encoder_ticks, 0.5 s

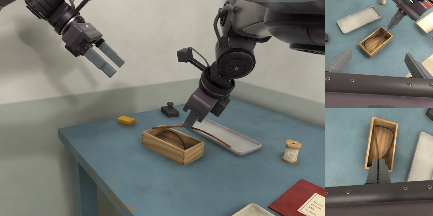R joints 82 5 -90 57 -57 11 -153, 585 130 105, 4 54 -84, 89 36 28, 2. L joints -5 54 28 126 -80 -7 -107, 469 282 221, 59 -46 -67, -62 -79 0, 110. Torso joints 736. Camera 170 -306 345, 57 75 -33, 80 -59 5
2979,2105,1027,2701,1396,2178,308,2,1996,2665,2364,3481,1140,1974,829,110,736

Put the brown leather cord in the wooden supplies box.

2982,2106,1017,2685,1429,2167,284,0,1995,2664,2365,3481,1140,1974,829,110,736
